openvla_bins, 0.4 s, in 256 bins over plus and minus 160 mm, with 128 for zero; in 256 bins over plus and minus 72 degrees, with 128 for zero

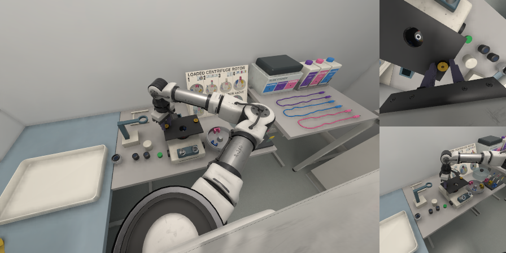R -121 -3 688, 0 64 77, -57 63 -53, 33. Base. Head -17 50. Camera 1455, 0 -64 -77

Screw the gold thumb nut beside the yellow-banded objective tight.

128 128 128 128 129 130 0 128 128 128 128 128
